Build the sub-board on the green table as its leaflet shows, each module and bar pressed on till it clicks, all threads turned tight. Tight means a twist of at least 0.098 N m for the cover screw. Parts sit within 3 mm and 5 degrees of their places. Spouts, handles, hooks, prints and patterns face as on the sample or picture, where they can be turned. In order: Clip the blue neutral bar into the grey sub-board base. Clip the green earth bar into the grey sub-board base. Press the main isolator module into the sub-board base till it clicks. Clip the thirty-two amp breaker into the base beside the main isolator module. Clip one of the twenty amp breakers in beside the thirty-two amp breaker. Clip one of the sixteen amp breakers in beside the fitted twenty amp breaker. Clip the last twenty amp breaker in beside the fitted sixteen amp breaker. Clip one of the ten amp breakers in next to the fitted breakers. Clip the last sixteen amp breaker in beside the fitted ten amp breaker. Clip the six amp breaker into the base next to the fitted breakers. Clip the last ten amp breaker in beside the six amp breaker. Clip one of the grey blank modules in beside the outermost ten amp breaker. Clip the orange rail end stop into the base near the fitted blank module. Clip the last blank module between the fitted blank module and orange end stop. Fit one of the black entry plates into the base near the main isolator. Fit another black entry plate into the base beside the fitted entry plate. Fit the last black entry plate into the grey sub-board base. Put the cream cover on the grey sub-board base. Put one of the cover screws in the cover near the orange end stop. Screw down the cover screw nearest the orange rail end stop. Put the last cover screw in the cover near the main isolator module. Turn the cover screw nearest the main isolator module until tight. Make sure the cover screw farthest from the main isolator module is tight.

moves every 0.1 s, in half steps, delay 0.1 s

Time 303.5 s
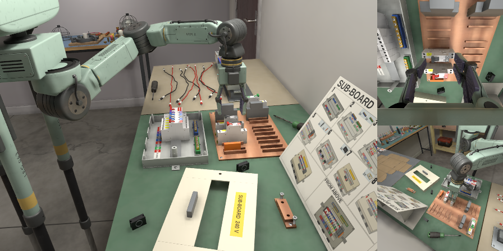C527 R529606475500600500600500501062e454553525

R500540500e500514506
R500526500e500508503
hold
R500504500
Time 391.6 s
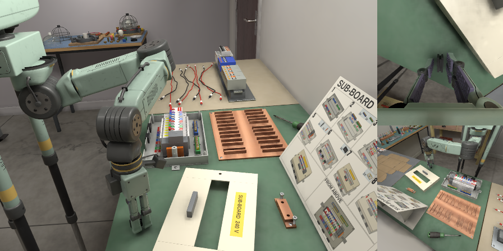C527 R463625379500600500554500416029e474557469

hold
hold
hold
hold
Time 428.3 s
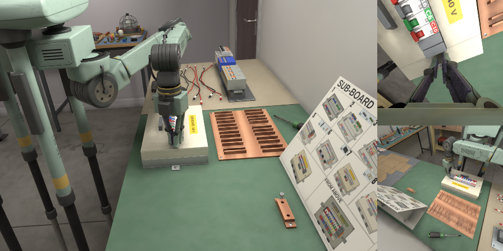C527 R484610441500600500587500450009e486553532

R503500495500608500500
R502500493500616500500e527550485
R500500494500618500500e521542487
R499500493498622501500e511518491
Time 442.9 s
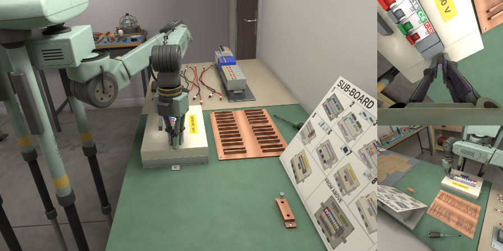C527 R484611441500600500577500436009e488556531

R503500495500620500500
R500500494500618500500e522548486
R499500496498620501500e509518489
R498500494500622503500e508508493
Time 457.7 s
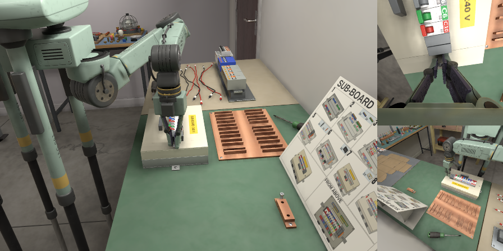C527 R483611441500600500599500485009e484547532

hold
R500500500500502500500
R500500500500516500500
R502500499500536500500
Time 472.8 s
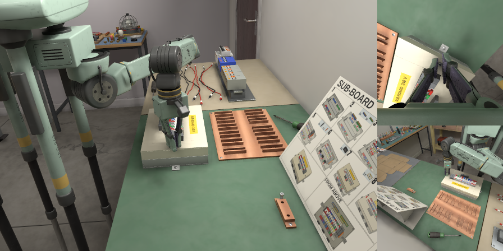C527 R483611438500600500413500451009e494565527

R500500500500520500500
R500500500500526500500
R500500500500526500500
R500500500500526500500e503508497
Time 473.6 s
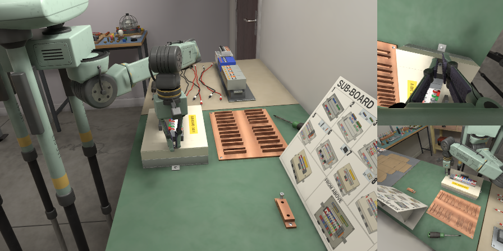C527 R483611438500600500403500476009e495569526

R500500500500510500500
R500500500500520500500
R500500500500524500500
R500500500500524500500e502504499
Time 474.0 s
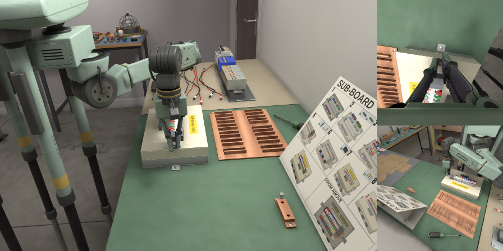C527 R483611438500600500401500486009e495571525

hold
R500500500
R500500500500502500500
hold
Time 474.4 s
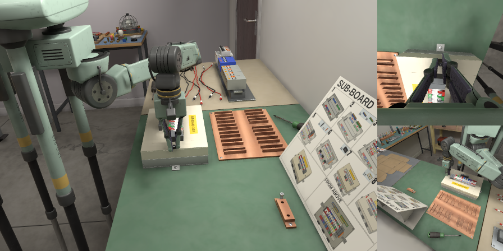C527 R483611438500600500400500493009e495571525

hold
R500500500500500500510
R500500500500500500507
hold
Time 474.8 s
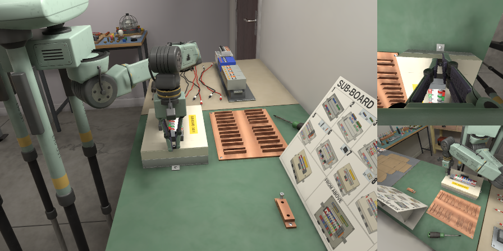C527 R483611438500600500400500493014e495571525

hold
hold
hold
R501500502500486500500
R501500502502470499500
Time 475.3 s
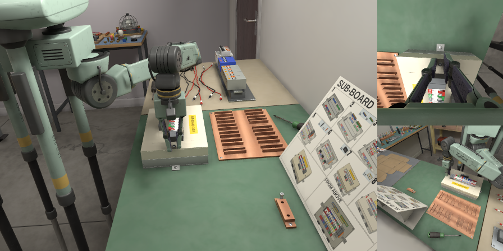C527 R483611438500600500401500490016e495570525

R503500500502442499500
R503500500500422500500e486462512
R504500502500420500500
R504500505500430500500
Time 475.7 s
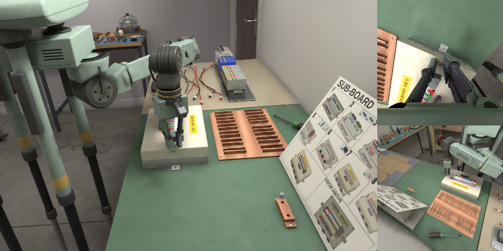C527 R484611438500600501417500444016e493564527

R501500502500452500500
R501500502500468500484
R500500500500484500500
hold
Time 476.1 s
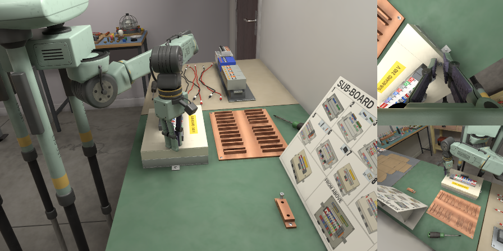C527 R484611439500600500434500424010e492561528

hold
hold
hold
hold
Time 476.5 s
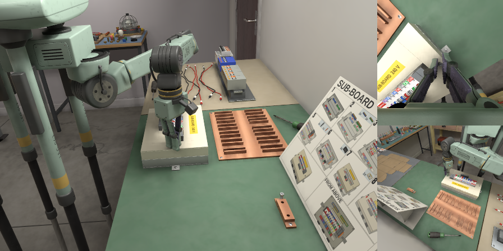C527 R484611439500600500434500424009e492561528

hold
R501500502499502498500
R500500500499516498500e499500498
R500500500500530500500
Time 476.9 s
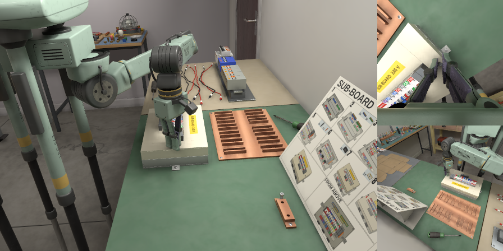C527 R484611439500600500431500427009e492562528

R499500498500542500500
R499500498500546500500
R499500498500548500500e508516493
R499500498500548500500
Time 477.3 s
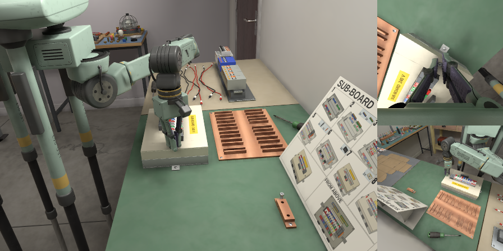C527 R483611438500600500412500452009e494565527

R497500500500548500500
R497500500500546500500
R497500500500542500500
R499500498500536500500e504512499
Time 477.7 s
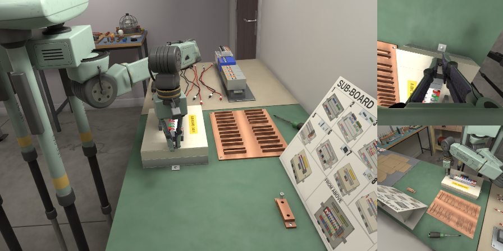C527 R483611438500600500402500482009e495570526

R500500500500524500500
R500500500
hold
hold
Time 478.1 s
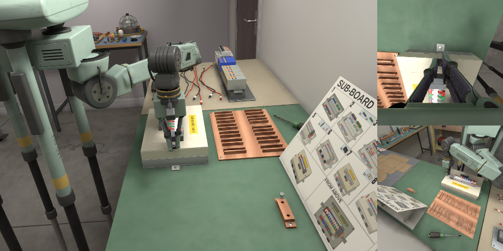C527 R483611438500600500400500493009e495571525

R500500500500500500510
R500500500500500500507
hold
hold
hold
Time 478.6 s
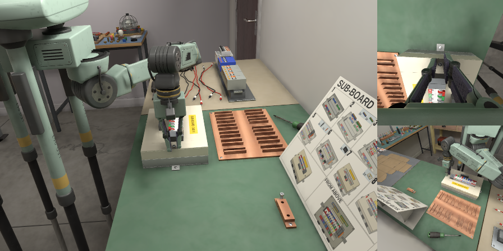C527 R483611438500600500400500493016e495571525

hold
R501500502500480500500
R503500500500458500500
R504500502500426500500e488466508
R504500502500398500500
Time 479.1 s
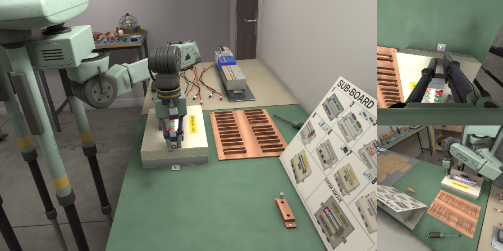C527 R483611438500600500404500473016e494567526

R505500503500384500500e479448516
R505500506500378500500
R504498507500378500500e471442515
R502500506500376500500e469440513
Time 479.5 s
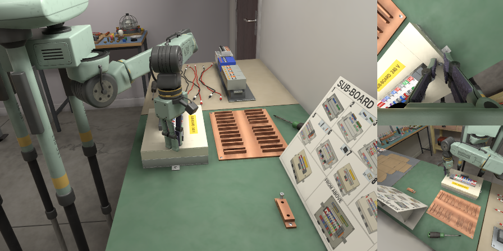C527 R484611439500600500455500411016e490556529

R500500506500378500500
R500500506500378500500
R498500507500390500500e484480509
R497500505500402500500
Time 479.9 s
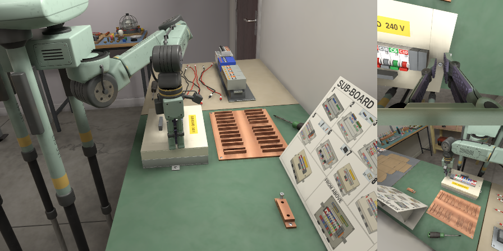C527 R484611440500600500539500408016e484547531

R497500503500430500500e498504504
R500500503500458500484e507520502
R500502500500480500500
hold
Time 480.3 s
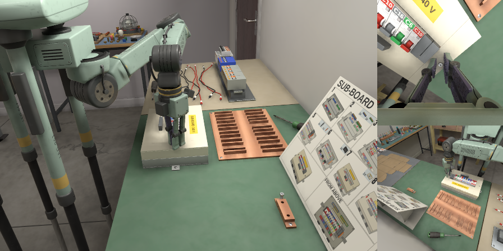C527 R484611441500600500575500434015e485549532

hold
hold
hold
hold
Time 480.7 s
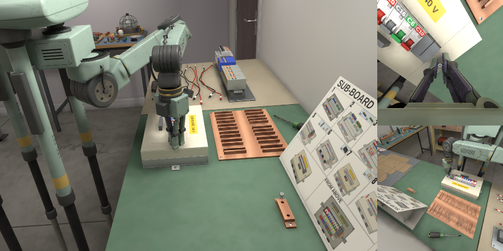C527 R484611441500600500576500434009e485549531

hold
R500500500500502500500
R500500500500518500500
R502500499500538500500
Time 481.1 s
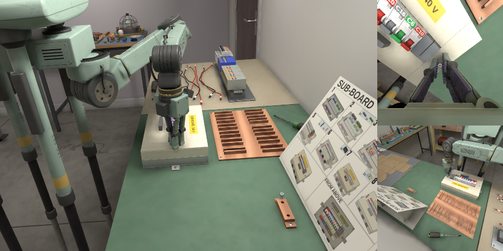C527 R484611441500600500574500433009e485550531

R500500497500570500500
R502500496498598501500e523552493
R500500494500614503500
R500500494500618500500e525552483
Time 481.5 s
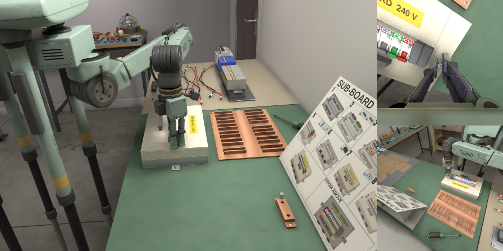C527 R484611440500600500528500404009e490559530

R499500496500616500500e521544487
R498500494500618500500e510514494
R496500495500616500500e509512492
R495500497500614500500e502494496
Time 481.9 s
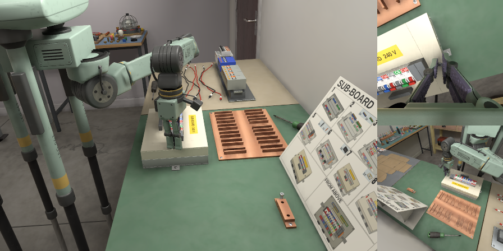C527 R484611439500600500447500415009e493565527

R496500498500596500500e502498499
R499500498500576500500
R499500498498554501500e506520495
R499500498498536501500
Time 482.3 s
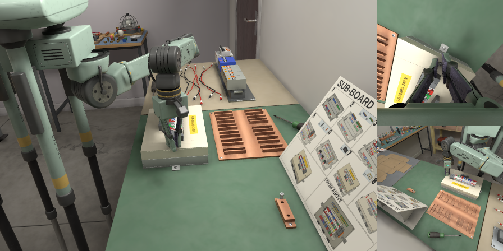C527 R483611438500600500407500463009e494566526

R500500500500526500500
R500500500500524500500
R500500500500522500500
R500500500500522500500
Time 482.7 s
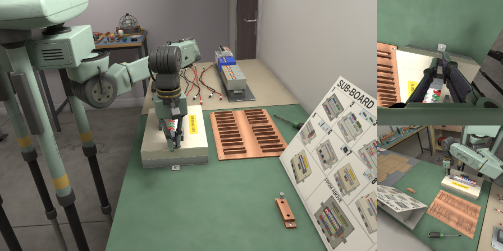C527 R483611438500600500402500481009e495569526

R500500500500518500500
R500500500500512500500e500500500
R500500500500506500500
hold
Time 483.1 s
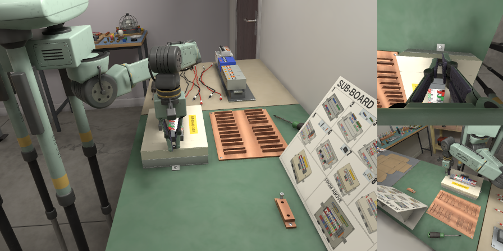C527 R483611438500600500400500492009e495569526

hold
R500500500500500500510
R500500500500500500507
hold
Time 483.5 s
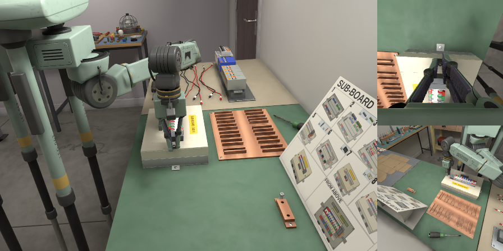C527 R483611438500600500400500493013e495569526

hold
hold
hold
R505486496500496500500
R515472490500488500503
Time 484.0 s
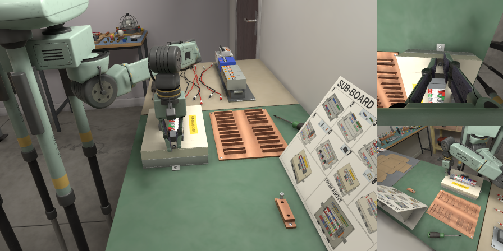C527 R483610438500600500400500492016e495569525

R542466472500464500500
R570468455500440500500e515450463
R591476440502422499500e520444450
R601486433502412499500e522448441
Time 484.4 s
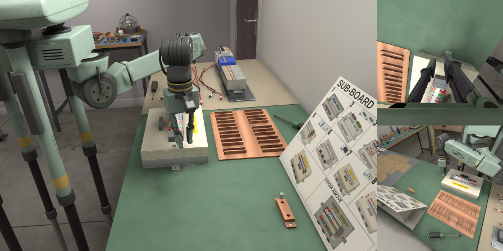C527 R496603430500600500410500456019e498560518

R605498429499410498500e524464436
R607504431499410498500e524474434
R605508432500410497500e525480428
R604510431500408497500e522482422
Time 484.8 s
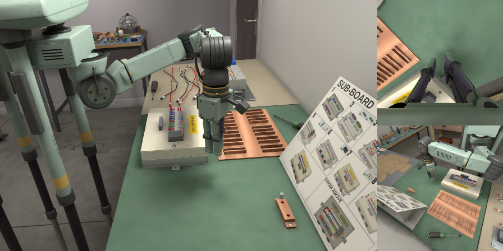C527 R518603415499600501456500410019e504553503

R602514432500410497500e521490421
R604518431500410497500e520498413
R601524433500412497500e519506412
R594532437500418497500e514514416
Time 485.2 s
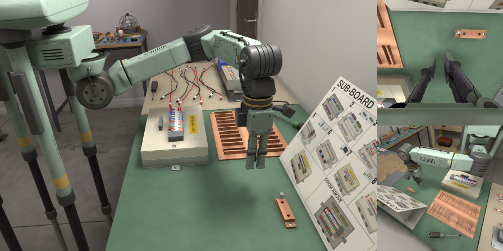C527 R539607401499600501520501402019e508553485

R573542453499438496500e512520434
R552548465499456496500e509524452
R525542483499476498500e506522479
R509532495
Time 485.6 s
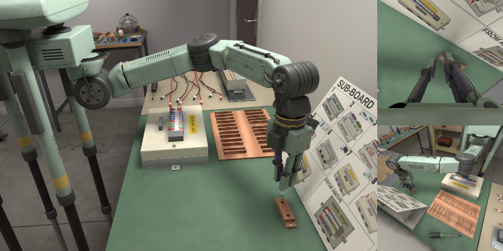C527 R551615393499600500551501414019e510557474

R501516502
R500506500
hold
hold
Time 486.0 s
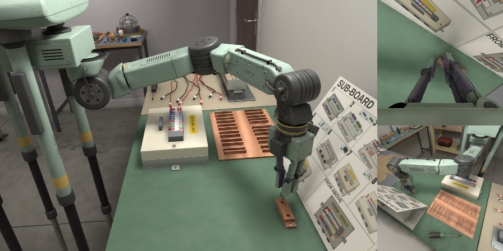C527 R551617393500600500552500414019e510558474

hold
R500508500
R499516498
R500520500
R500516500
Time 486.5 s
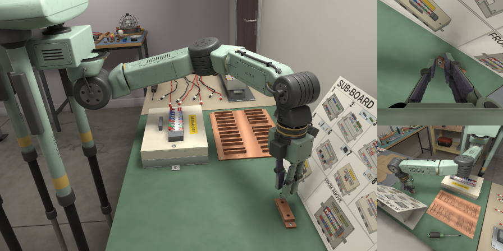C527 R551620393500600500552500414019e511560474

hold
hold
R500500500500500500481
hold
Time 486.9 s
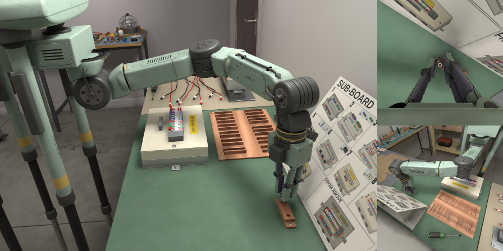C527 R551621393500600500552500414019e511560474

hold
hold
hold
hold
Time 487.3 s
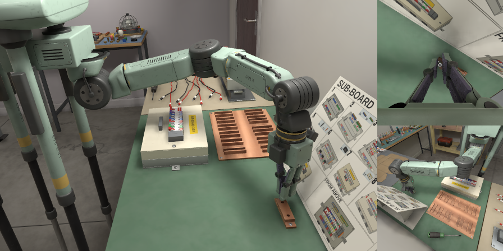C527 R551621393500600500552500414009e511561474

hold
hold
hold
hold
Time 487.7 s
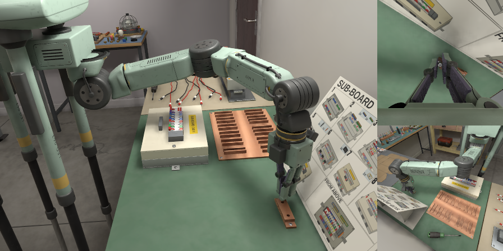C527 R551621393500600500552500414009e511561474

R495488510500492500500
R486474523500478500500
R468462552500450500500e487462562
R454460578500424500500e478450588
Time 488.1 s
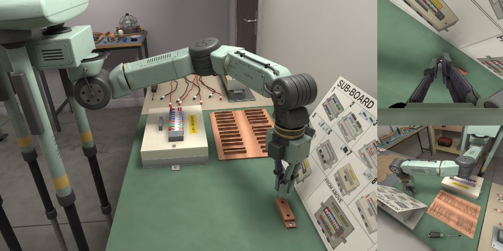C527 R549618396500600500561500421009e510557481

R442462595501406502500e469450604
R436468603501398502500e464466608
R435474605501398502500e460482609
R435476605500396503500e456496608
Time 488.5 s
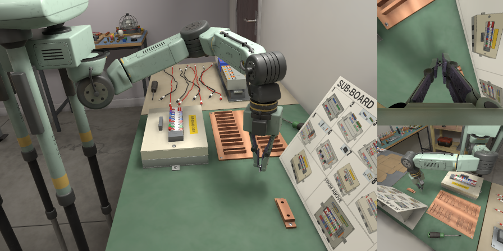C527 R537610416501600500597499476009e502549504

R436476606500394503500e446496608
R435478607501394504500e436492603
R435480607501394504500e431500600
R436480606501394502500
